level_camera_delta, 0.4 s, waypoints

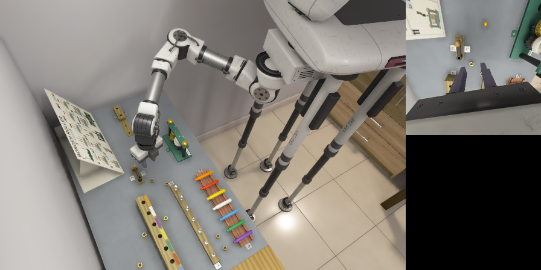R -116 945 551, 0 100 -1, 68 0 74, 33. Base. Camera 1056, 8 81 59, 100 -10 0

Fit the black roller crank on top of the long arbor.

R463521472500531500500
